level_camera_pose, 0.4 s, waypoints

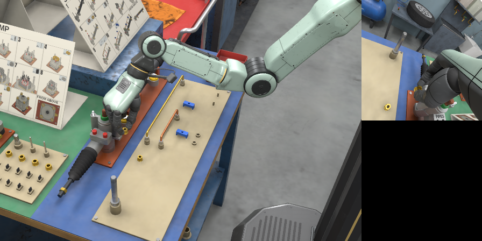R -119 980 1024, -1 100 -1, -70 -1 -72, 1, tips 20 41 148, 22 70 150, 8 54 76, -14 51 68. Camera 2034, 3 68 74, 100 -5 0
R470745506499600499430499428001t500500500i500500500m500500500r500500500

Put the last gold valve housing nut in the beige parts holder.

R476765498498600498424497435000t501510497i502489497r500501499
